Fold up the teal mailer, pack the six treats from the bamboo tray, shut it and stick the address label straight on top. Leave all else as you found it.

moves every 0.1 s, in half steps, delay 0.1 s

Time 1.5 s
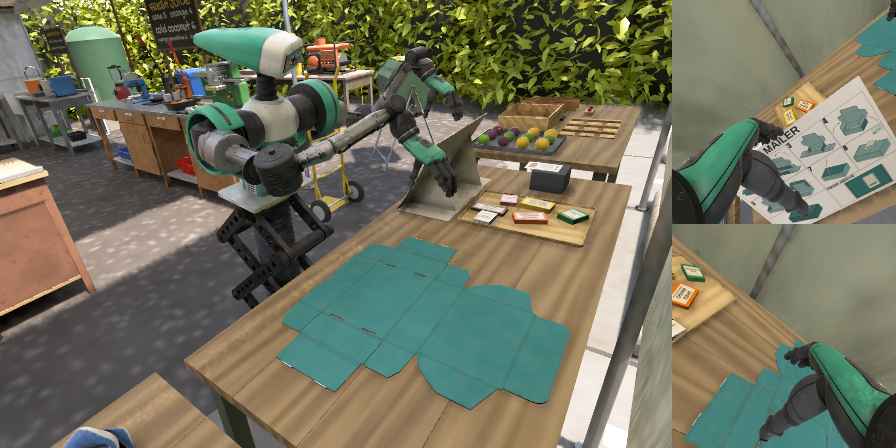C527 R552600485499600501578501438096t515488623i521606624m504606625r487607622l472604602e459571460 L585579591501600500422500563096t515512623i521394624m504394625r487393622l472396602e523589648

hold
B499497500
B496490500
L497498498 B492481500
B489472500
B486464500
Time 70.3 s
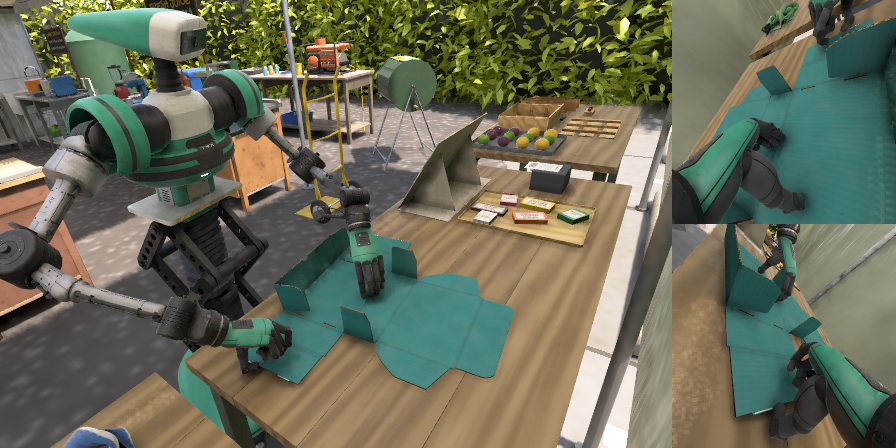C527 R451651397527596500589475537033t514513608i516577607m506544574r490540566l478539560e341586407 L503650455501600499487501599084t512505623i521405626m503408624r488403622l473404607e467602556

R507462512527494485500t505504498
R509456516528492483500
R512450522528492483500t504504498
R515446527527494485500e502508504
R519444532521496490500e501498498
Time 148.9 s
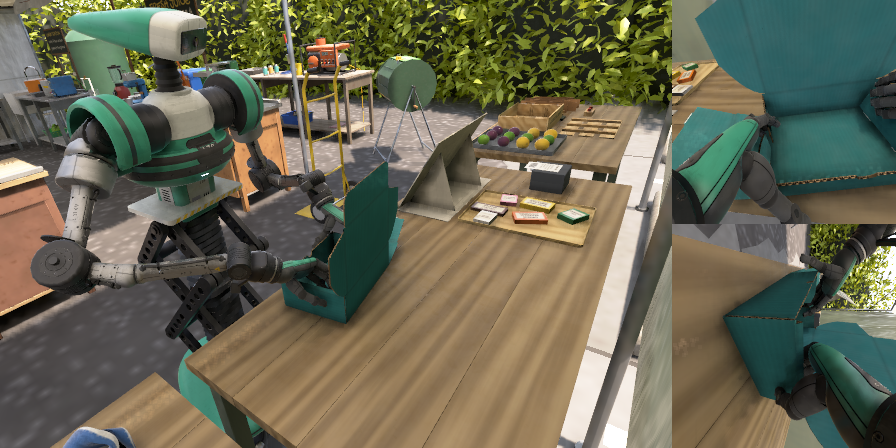C527 R479641429565568467545500589014t515537621i521566625m504565623r487568622l472569610e357595410 L489643486484588456404496527096t515524616i525380615m499372611r488381614l471385594e424617583

R500504493500502500500t501498501m500500501r500494500l501495499 Lt500496502i496502501m505509505
R498506492t501498501 Lt500495502i496502501
R496506492t501502500i500494499m500499500l500497500 Lt500495502i496502501m505509504
R496506492t501513496i499490497m500496499 Lt500499500i496501500m505508504r500502501l500502501
R497506491t503524490i499484494m500493498 Lt500502499i496499500r500503502
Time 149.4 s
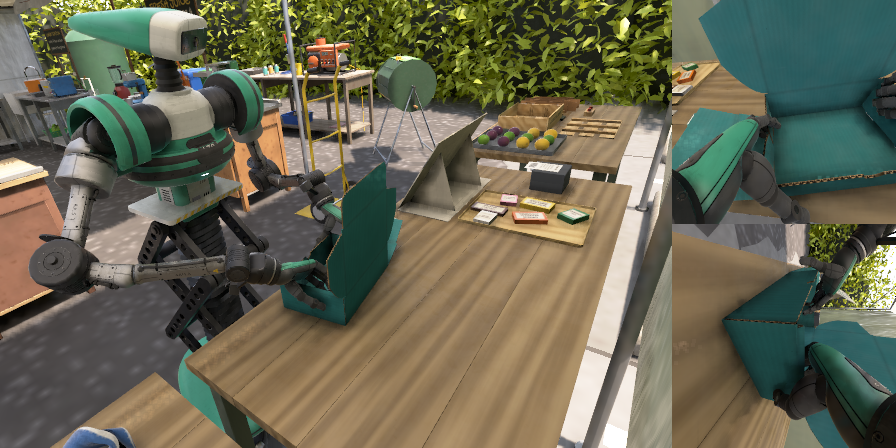C527 R479641428565568467546499589015t516534623i521564625m504564624r487562622l472564609e356594410 L489643486483588456404496527096t515519618i525383616m499374613r488382615l471386595e424617583

R497506491t504529486i499480492m500493497 Lt500501499i496500500r500500499l500499499
R497504493t504528486i500478491m501491497r500499500l500499500 Lt500501499r500502501l500500501
R499504494i500477491r500498500l500498500 Lt500499501i496501501m505508505r500498499l500498499
Rt504525488m500490497r500497500l500497500 Lt500498501i496501501
Rt504523489 Lt500497501i496502501m505509504
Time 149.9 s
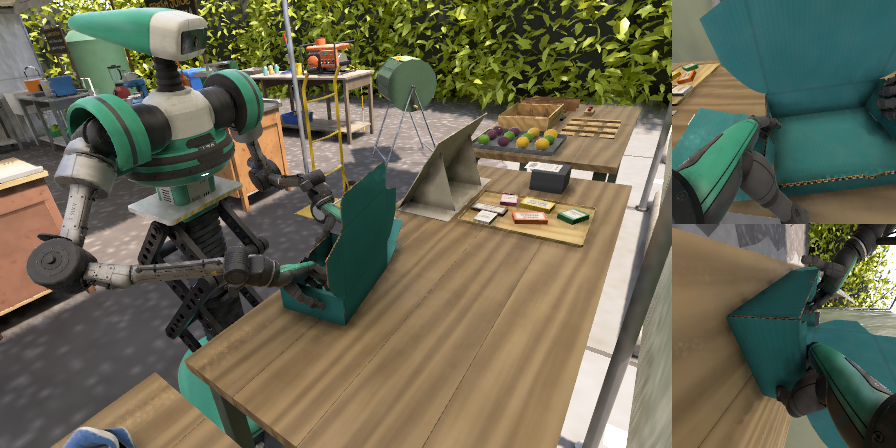C527 R478642426565568467546499589006t516541621i524561624m505561624r487561622l472562609e356594410 L489643486484588456404496527096t515519618i525383617m499375614r488382615l471386595e424617583

Rt503520491i496484494m500492497r501494498 Lt500495502i496504501m505510504
Ri496481493 Lt500495502i496504501
R499506497t503524489i496480492m501492496 Lt500495502i496503501
R499508497t504528486i498477490m500489495r500494498l500499500 Lt500499500i496501501r500504503l500504503
R501510498499502502500t505529486i498477490l500498500 Lt500504499i496498500m505508504
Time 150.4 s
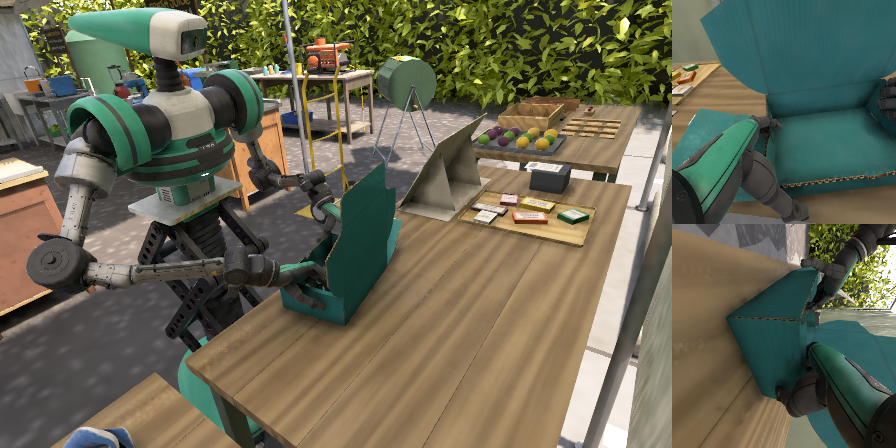C527 R478642426565568466546500589006t515540622i521561625m504560624r488559622l472560609e356594410 L489643486484588456404496528096t515514620i525386618m499376615r488382615l471385595e425617583

R501512498
R500514500t505529485r501494498 Lt500502499i496501500r500497497l500497497
R498516499501502503500 Lt500507497i496498499m504508504
Lm504510504
R499518497t506531484i490480490 Li495498499m505511505
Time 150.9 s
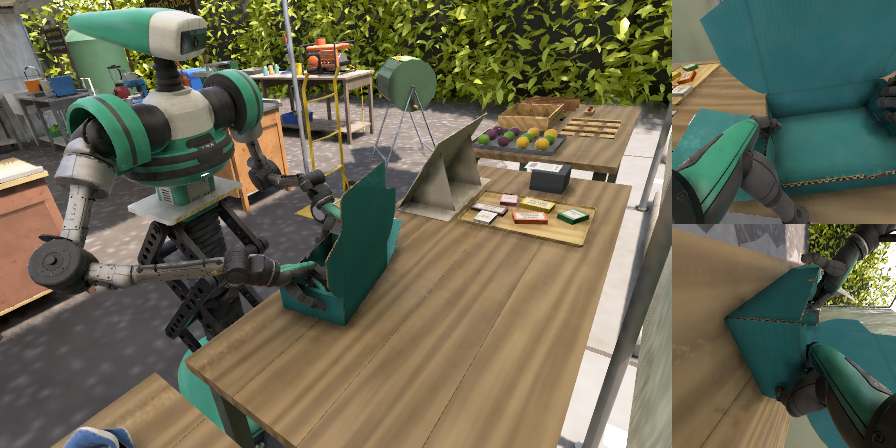C527 R478642427565568465548499588003t515539622i530557624m503558623r488557622l472559609e356594410 L489643486484588456404496528096t515521618i525384617m499375615r488383615l471386594e425616583

Li494499499m506513505
R501514498 Li493499500m506514506
Lm507516507
Rt510530485i497480491m501491496r501493497 Li492499499m507517506
Li491500499m508518506
Ri495479490 Lm508519506
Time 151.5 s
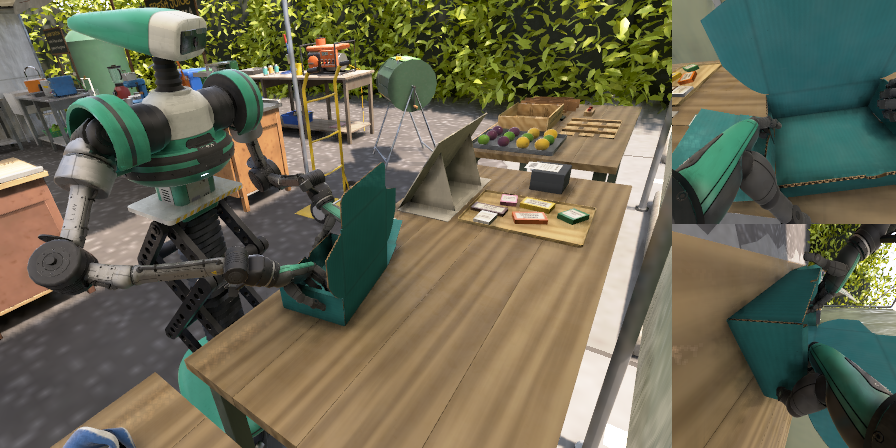C527 R478642427565568465548500588003t514539622i528557624m503558623r488557622l472559609e356595410 L489643486484588456404496527096t515524616i524383618m499376616r488382614l471386594e425617583

Rt508531484i491478488m501492496r500495498 Li490499498m509520506
Ri493480489 Lm509521506
R504516498t509523490i498487494m501494497 Li490499498m509523506
R503520499t509516494i500492497m501496498r500496498 Li489498498m510524507
R503528499t509512496i500495498m501497498r500497499 Li489497498m510525507
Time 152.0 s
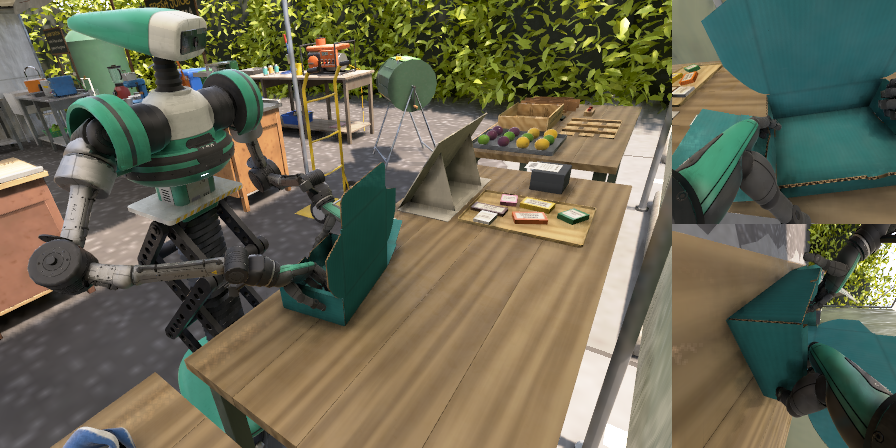C527 R478643427565568465548500588004t513539622i520557624m504557623r488557621l472559609e356595410 L489643486485589456404497527096t515524616i523385618m499376616r487382615l471386594e425617583

R501532498t507509497i500497499m500498499r501498499 Lm511526506
R501532498t504508498m500500501 Li488496497m511527506r500499500
R498534499t502506499i500498500r500499500 Lm511527506
R498534499t499508498i501499500m500502501r499500500 Lm512529506
Rt499508498 Li488495496
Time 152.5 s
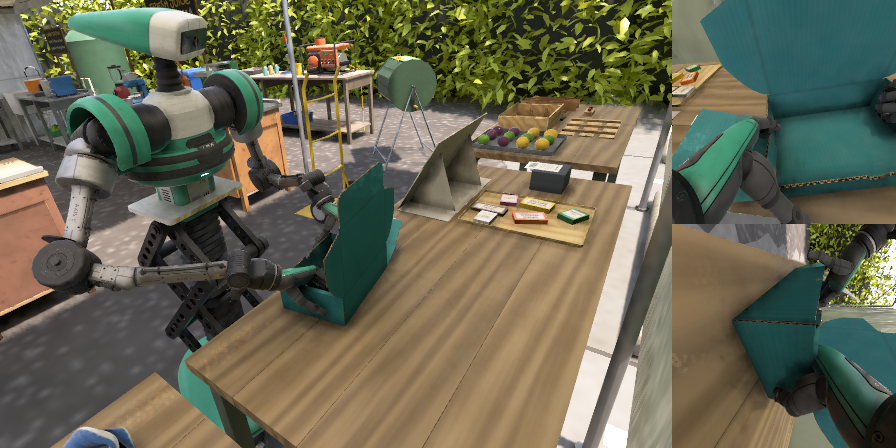C527 R479645427564569465548499588006t517536624i520556624m504557623r488556621l472559609e357596411 L489643486485589457404496527096t515524616i522385619m499377617r487382615l471386594e425617583

R499524497t500507498 Li488494495m512531506
R501514496i499500500 Lm513531505
R501506496t502506498 Li488493494m513532505
R499500497t502507498i500498500m500499501l500499500 Lm513533505
R501498498497498493500 Li487491493m513534505
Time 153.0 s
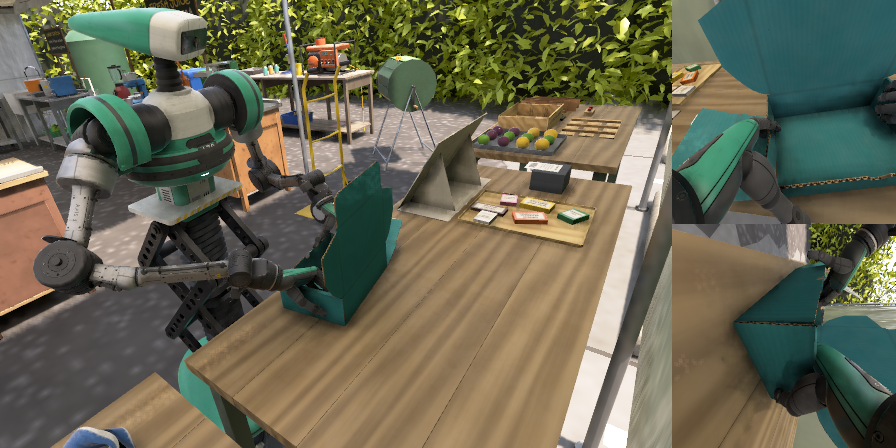C527 R478646427562570465549500587008t514536624i520558624m504559624r487557621l472559609e357596411 L489643486485589457404496526096t515524616i522387619m499378617r487382615l471386594e424617583

Rt500507498 Li487489492m514534505
R502500501m500499500l501499500 Li487488492m514535505
Li487487491m514536505
Rt499508498i500497499 Lm514536504
Rt500520493i499492497m500496498r501498500l500499500 Li487487490m515536504
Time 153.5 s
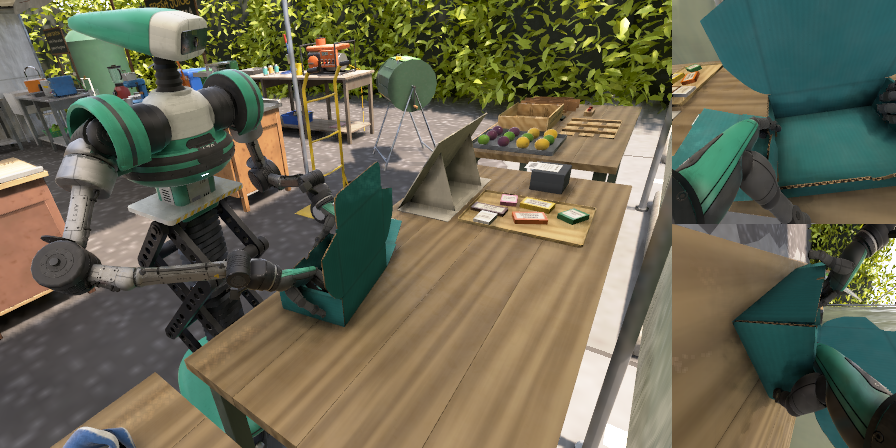C527 R478646427563569465548500588007t516536624i521557625m504558625r487557621l473557609e356595411 L489643486485589457404497526096t515524616i522386619m499378617r487382615l471386594e424617583

R502500501t503532484i499485493m500493496r501496499 Li486486490
Rt504538479i499482491m500491495r501495498 Li486486489
Ri499481491m500491496 Li486485489m516537504
Rl501497499
Ri498482492m501492497 Li486485488
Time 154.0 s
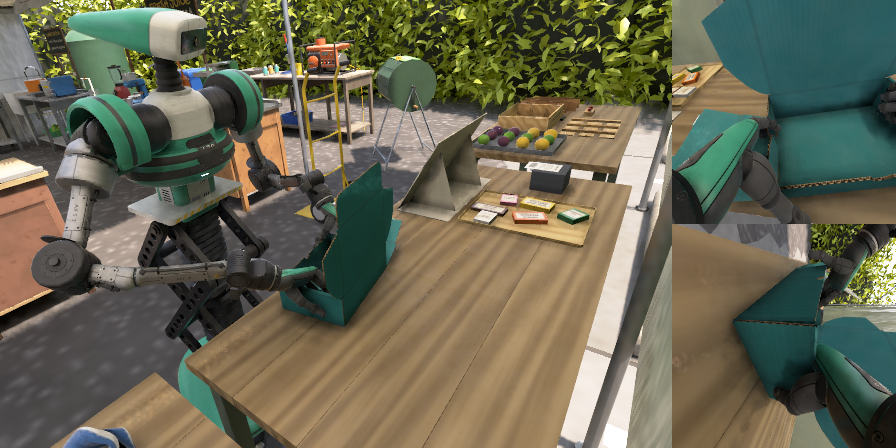C527 R478645426563569465548501588004t516537624i523555624m504556624r488556621l473556609e356595411 L489643486486589457403497526096t515524616i521385618m499378617r487382615l471386594e424617583

Rt502537479 Li486485488
Rt502538479
Li486484488
Li486484488
Ri491482491m500494497l501499500 Li486484488
R500508500 Li486484488
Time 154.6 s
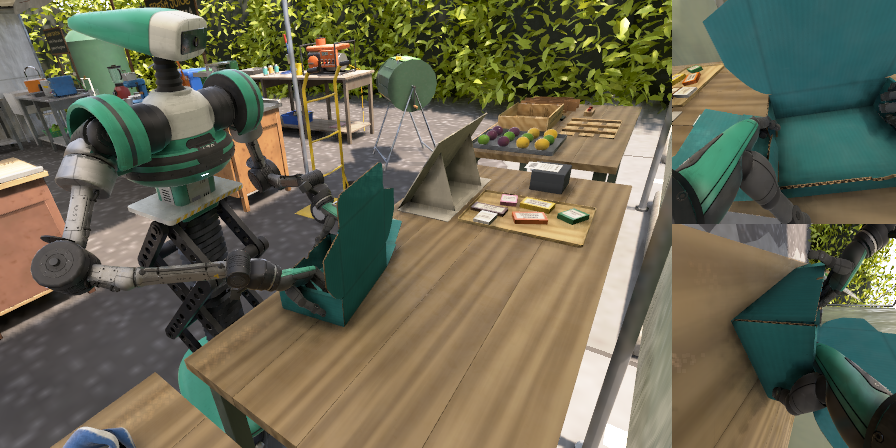C527 R478645426564568465548500588004t516537624i525555624m505556624r488556621l473555609e356595411 L489643486486589457403497526096t515524616i521384618m499377616r487382615l471386594e424617583

R502516501
R502522501i501482492
R502530501 Li485487488
R503532499t506538479i503483492m500492496l499498499 Li485488489
hold
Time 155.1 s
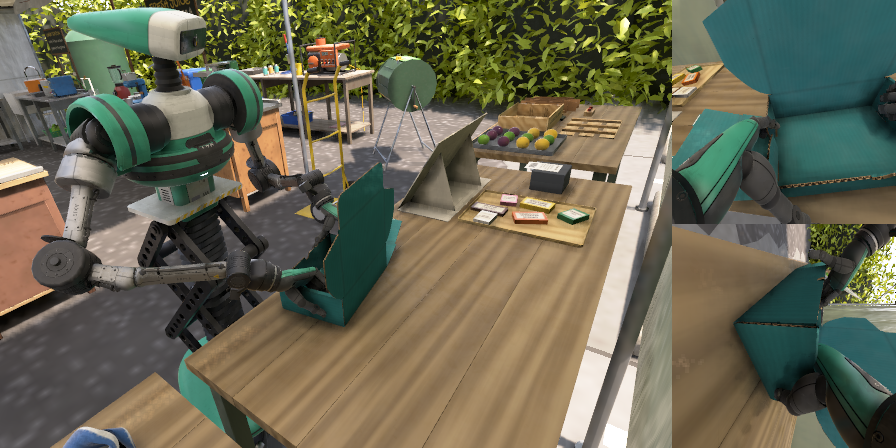C527 R478646427563570465549500587004t514537624i516555624m504556624r488556621l473555609e356595411 L489643486486589457404497526096t515524616i521381617m499377616r487382615l471386594e424617582

hold
R503532499t506536481i503485493m500493497r500497499 Li485488489
Rt505529486i503488495m500495498r500498500l500499500
Rt505525489i503491496m501497498r500499500
Rt504522491i503492497m501498499
Rt504520493i501494498l501500500
Rt503519493 Li485488489
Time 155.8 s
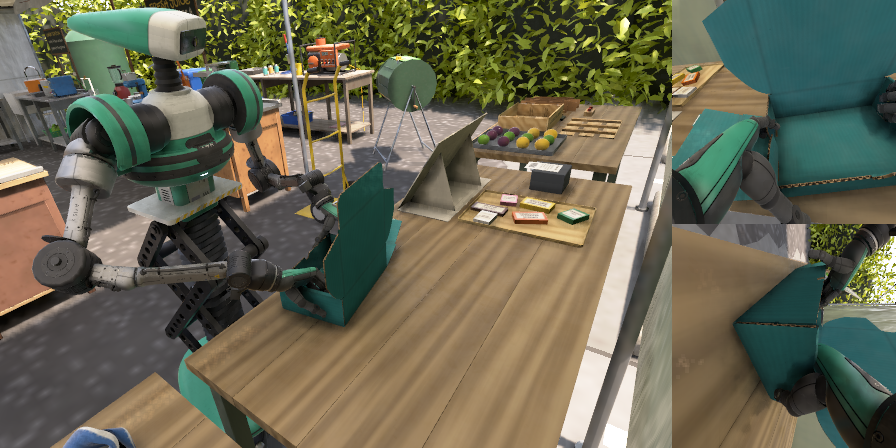C527 R478646427563570465549500587005t514536624i520555624m504556624r487556621l472555609e357596411 L489643487486589457404497526096t515524616i521382617m499377616r487382615l471386594e424617582

Rt503518494i500495498m500499500 Li485488490
Rt503517495
Rt503516495i500496499
Rl499500500
Rt503516495
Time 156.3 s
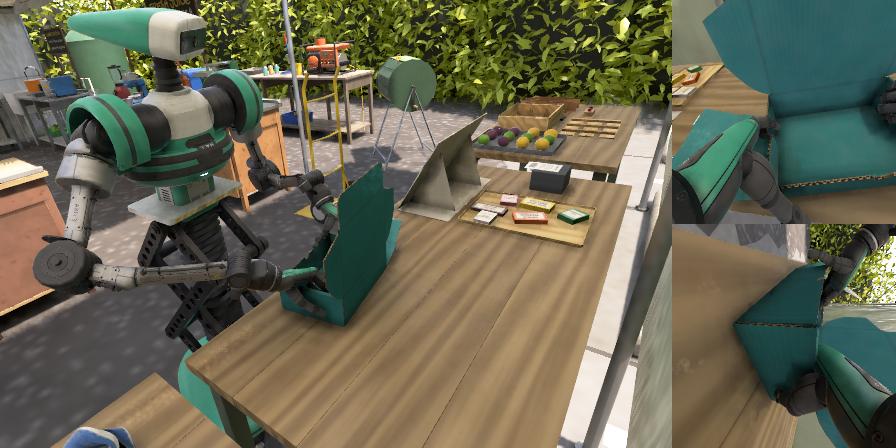C527 R478646427562570465549500587006t513535624i521555624m504556624r487556621l473555609e357596411 L489643487486589457404497526096t515524616i521382617m499377616r487382615l471386594e424617582

Rt503515495
Rt502511497i500497499
Rt501504499i500499500m500499500r500499500
Rt500499500i500501500m500501500r500501500l500501500 Li485489490
Rt500499500i500502500m500502500r500502500l500502500 Li485489491
Rt501499500i500503500m500503500r500503500l500503500 Li485489491
